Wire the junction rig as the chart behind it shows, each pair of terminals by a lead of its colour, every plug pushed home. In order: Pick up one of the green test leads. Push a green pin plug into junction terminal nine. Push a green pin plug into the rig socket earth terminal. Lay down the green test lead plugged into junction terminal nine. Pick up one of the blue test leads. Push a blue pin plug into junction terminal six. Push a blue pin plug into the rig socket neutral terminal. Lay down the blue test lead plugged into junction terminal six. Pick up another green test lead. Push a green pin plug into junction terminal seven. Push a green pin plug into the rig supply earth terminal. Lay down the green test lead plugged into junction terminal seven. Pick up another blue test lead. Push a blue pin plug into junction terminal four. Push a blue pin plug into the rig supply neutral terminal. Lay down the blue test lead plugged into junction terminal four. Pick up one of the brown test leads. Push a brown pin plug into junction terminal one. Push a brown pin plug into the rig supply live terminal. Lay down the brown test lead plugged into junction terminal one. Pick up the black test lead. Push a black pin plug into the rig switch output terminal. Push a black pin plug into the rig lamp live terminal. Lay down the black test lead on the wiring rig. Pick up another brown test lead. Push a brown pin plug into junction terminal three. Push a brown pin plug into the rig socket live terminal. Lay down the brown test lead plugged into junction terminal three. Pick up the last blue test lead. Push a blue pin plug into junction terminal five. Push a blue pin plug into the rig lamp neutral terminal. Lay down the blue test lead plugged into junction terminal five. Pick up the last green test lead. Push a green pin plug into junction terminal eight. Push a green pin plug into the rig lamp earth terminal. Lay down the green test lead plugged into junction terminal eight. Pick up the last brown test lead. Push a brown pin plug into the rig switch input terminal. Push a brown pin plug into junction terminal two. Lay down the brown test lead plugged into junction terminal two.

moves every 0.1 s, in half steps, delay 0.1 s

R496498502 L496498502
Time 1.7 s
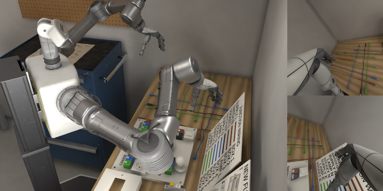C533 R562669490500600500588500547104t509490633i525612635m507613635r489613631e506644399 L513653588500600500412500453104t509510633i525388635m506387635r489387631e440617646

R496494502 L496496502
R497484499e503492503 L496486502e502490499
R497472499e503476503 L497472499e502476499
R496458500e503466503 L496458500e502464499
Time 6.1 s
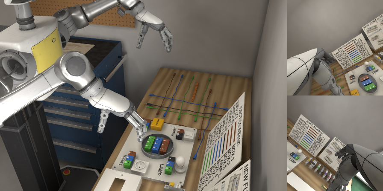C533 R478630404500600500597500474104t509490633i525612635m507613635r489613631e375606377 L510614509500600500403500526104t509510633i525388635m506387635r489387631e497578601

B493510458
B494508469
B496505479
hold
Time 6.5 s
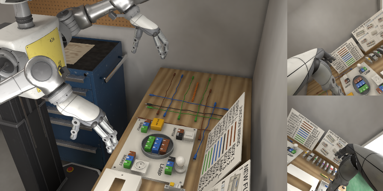C533 R463630398500600500593500465104t509490633i525612635m507613635r489613631e358606381 L505614500500600500406500535104t509510633i525388635m506387635r489387631e502578592

hold
hold
hold
hold
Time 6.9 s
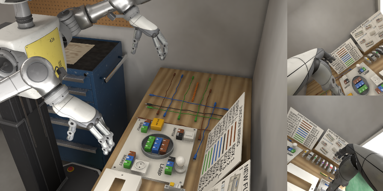C533 R463630398500600500593500464104t509490633i525612635m507613635r489613631e357606381 L505614499500600500407500536104t509510633i525388635m506387635r489387631e502578592

hold
Rm500499500
Ri498500500m499487501r500493501
Ri495500500m498454486r499465497
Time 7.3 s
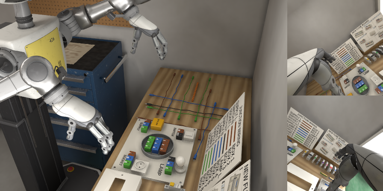C533 R463630398500600500593500464104t509490633i524612635m506609636r489611632e357606381 L505614499500600500407500536104t509510633i525388635m506387635r489387631e502578592

Ri493500499m499443464r500436470
Ri494500499m501455452r500442450
Rm501481465r503471448
Rr501494470
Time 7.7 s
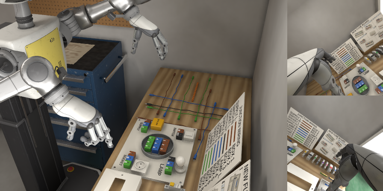C533 R463630398500600500593500464074t509490633i517612634m506548589r489543584e357606381 L505614499500600500407500536104t509510633i525388635m506387635r489387631e502578592

Rm501498493r500501489
Rm501499495r500501496
hold
Li499500500m500502500
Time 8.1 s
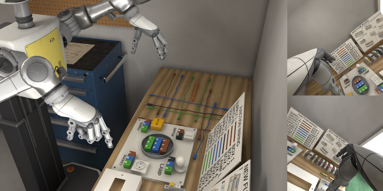C533 R463630398500600500593500464073t509490633i517612634m507547581r489544571e357606381 L505614499500600500407500536104t509510633i525388635m506387635r489387631e502578592

Li497500500m499521498r500511501
Li494500500m499547484r499545493
Li493500500m500557458r499563468
Lm501540454r500552443
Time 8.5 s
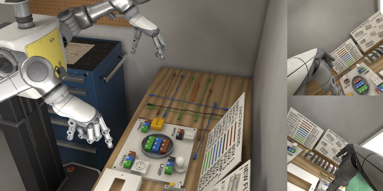C533 R463630398500600500593500464073t509490633i517612634m507547581r489544571e357606381 L505614499500600500407500536082t509510633i519388634m505437616r488434622e502578592

Lm501516468r500523450
Lr501504474
Lm500501493r501500493
hold
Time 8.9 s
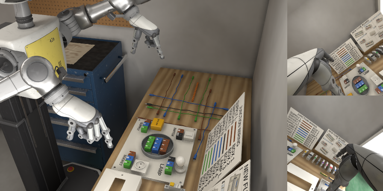C533 R463630398500600500593500464073t509490633i517612634m507547581r489544571e357606381 L505614499500600500407500536073t509510633i517389635m506453583r489457572e502578592

hold
hold
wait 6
L494502502497500503500
L488510498495502509500
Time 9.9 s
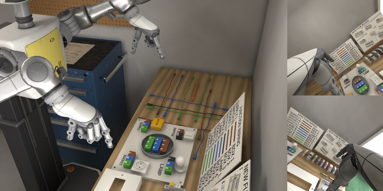C533 R463630398500600500593500464073t509490633i517612634m507547581r489544571e357606381 L505614499499600500407499536073t509510633i517389635m506453581r489457572e502579592

L479518496490502517500e507522506
L469522494486502528500e507526512
L460526493481502536500e508532518
L451526488478500544500e509540522
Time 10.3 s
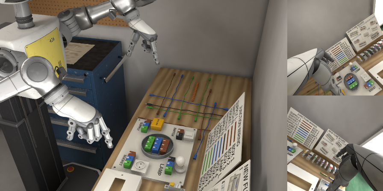C533 R463630398500600500593500464073t509490633i517612634m507547581r489544571e357606381 L498619497481598491408486538073t509510633i517389635m506453580r489457572e503583595

L444522487473498553500e511552526
L437512485466494564500e510562533
L435498484461490573500e508570540
L440480486461484582500e505574543
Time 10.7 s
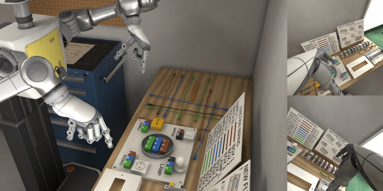C533 R463630398500600500593500464073t509490633i517612634m507547581r489544571e357606381 L484621492444577470419457541073t509510633i517389635m506453580r489457572e505595601

L453458487458478590500e501576548
L476440490457470599500e496582552
L507426497457462608500e488584559
L548418506459454618500e484586564
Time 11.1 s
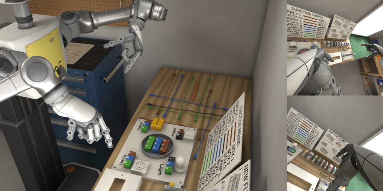C533 R463630398500600500593500464073t509490633i517612634m507547581r489544571e357605381 L478607488421516441452425545073t509510633i517389635m506453580r489457572e504609612

L595422518461446623500e476590567
L640438534463440629500e470590567
L682472555468434633500e462588568
L716520580473430640500e454588570
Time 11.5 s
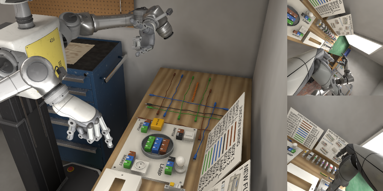C533 R463630398500600500593500464073t509490633i517612634m507547581r489544571e357606381 L507592493472445421506417556073t509510633i517389635m506453580r489457572e498625627

L732576606476426643500e447580570
L728638633480422643500e441572571
L705698660488420644500
L661712664488424640500
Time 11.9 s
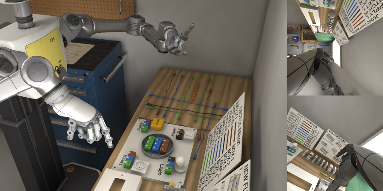C533 R463630398500600500593500464073t509490633i517612634m507547581r489544571e357605381 L557618519568458440539452578073t509510633i517389635m506453580r489457572e486638642

L613672639482432627500e465534530
L573630606479442615500e483522512
L534618581479450609500e493514503
L510614574487456601500e496506502
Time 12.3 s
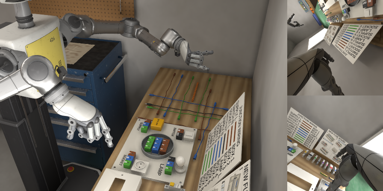C533 R463630398500600500593500464073t509490633i517612634m507547581r489544571e357606381 L576652544594526476526494596073t509510633i517389635m506453580r489457572e481643647

L500598576498464588500e501494502
L488578575506474576500e505482502
L474562566509482568500e507476501
L459550557510488563500e507474501
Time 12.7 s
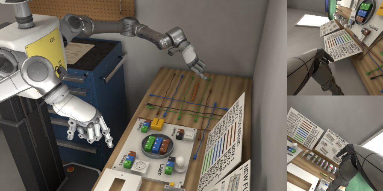C533 R463629399500600500593500464073t509490633i517612634m507547581r489544571e357606381 L573672560568573494506502600073t509510633i517389635m506453580r489457572e480640649

L444544548508494560500e505476502
L436538543509500557500
L433528537507504553500
L435516530506506545500
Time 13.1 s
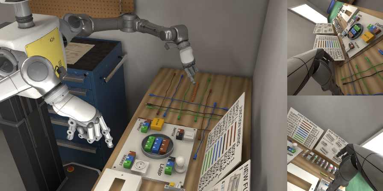C533 R463630398500600500593500464073t509490633i517612634m507547581r489544571e357605381 L559682569534594500505498600073t509510633i517389635m506453580r489457572e480635650

L437508525504508540500
L443502520502508536500
L452496516500508530500
L462492512499506524500
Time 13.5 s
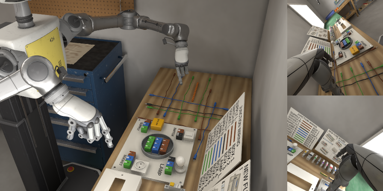C533 R463630398500600500593500464073t509490633i517612634m507547581r489544571e357605381 L547683573509600500511498599073t509510633i517389635m506453580r489457572e480632652

L471492508499506518500e504490498
L481494506500504511500
L491496504
hold
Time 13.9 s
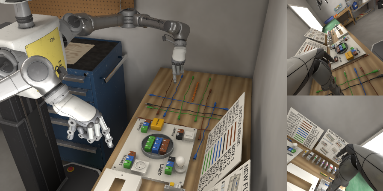C533 R463630398500600500593500464073t509490633i517612634m507547581r489544571e357606381 L542682574500600500514500599073t509510633i517389635m506453580r489457572e480631652

hold
hold
hold
L496498500
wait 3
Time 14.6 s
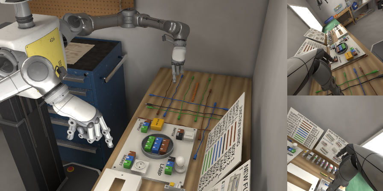C533 R463630398500600500593500464073t509490633i517612634m507547581r489544571e357606381 L542682574500600500514500599073t509510633i517389635m506453580r489457572e480631652

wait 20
R508512514502492499500t501505501i500491502 L501500506501494502500t501495501i500503501
R521528528506484498500t501508501i499488502 L503502516502484504500t501492501i499507501
R536550543509476496500t502511500i500487501 L508500534500474504500t502489500i500509500
R545566555512468493500t502510500i500489500 L511498547495468504500t502490500i500510500
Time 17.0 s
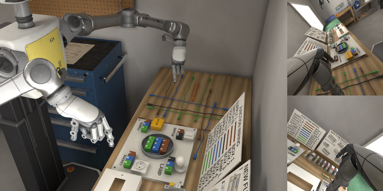C533 R466633402501600502596500471061t510496634i516602636m507547581r489544571e361611380 L542683576498600501507499600063t510504634i516395636m506453580r489457572e478630654

R545574566513464490500t502510500i500490500 L522504552492466506500t502490499i500509498
R542574569512464488500t502509500i500490500 L535512546492464508500t502491496i500510496
R540572574511464491500t502510500i500490500 L544516536495464509500t503490492i500510492
R540566579510464493500t502510500i500489500 L543516525498464510500t503490490i500509490
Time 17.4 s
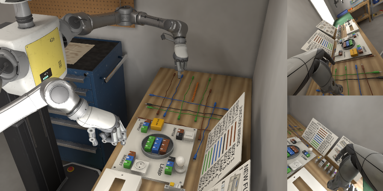C533 R476649416505599512600496496042t512509634i516588636m507547581r489544571e369627381 L548684586494600495482504598043t512490631i517409633m506453580r489457572e475629657

R540556583512462497500t502510500i500489500 L540516518498464510500t502490492i500509492
R542546584513462499500t501509500i500489500 L535516516499464509500t502490496i501509496
R545538581510464502500t501508500i500494500 L530516513502464506500t501493499i501510499
R547534575509464507500t501507500i500495499 L524518510504464505500i501511500
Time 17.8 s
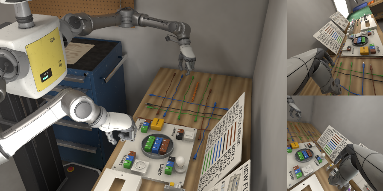C533 R485660433501598520597494523023t514521634i516575636m507547581r489544571e384638384 L556688590488599492457502590024t515477622i517422623m506453580r489457572e476631656

R549530568511464511500t500498500 L518520506506462504500t501497500i501510500e502496499
R551528563512464512500t501510498i502485496m500501498r500500499 L513524505507462501500t500497500i500505500
R551528559511466511500t500501500i500500501m500501500r500499500 L506526504508464499500t501495500i500503500
R547530554511470511500t500503500i499503501 L499530503510464498500t501495500
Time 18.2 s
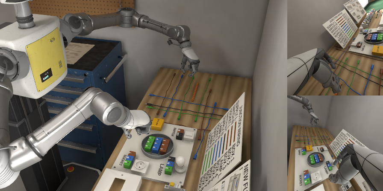C533 R496667448487596526588499547012t515528633i518565633m507547579r489544571e404643391 L561693591487599493434497575015t516473622i518431624m506453580r489457572e475630657

R534526540508478508500t500506499i500498499m499500500 L494532501509464496500t501495500
R520516526505486502500t502524493i503477491m500500497r500501497 L491534499510464493500t500499500
R507506512502492499500t500500501i499503501m500499500r500501500 L486536497510464493500t500493498i501508497m500500499r500499498
Rm500500501r500500501 L481538495509464492500t500498500i500501500m500499500r500500499
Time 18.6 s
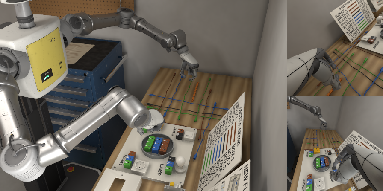C533 R502672456479593529580500560000t517541631i519556630m507547578r489544570e413646396 L560701592491600497417494556009t517468622i518432624m506453580r489457572e472633659

L481538495509466490500t500496499i500504499
Rt499496501 L483538496506468489500t500501501i500497501m500500501
L490546496502476490500
Ri500501500 L495556498499486494500
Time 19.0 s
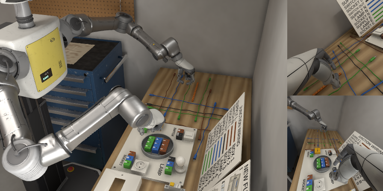C533 R502672456479593528580500560013t515530634i516571636m507547580r489543571e414646396 L557709591498600500406498535005t517465622i519434623m507453580r489457571e469643659

L497562499498494496500
L497560499
L496548500501498497500
L497528499
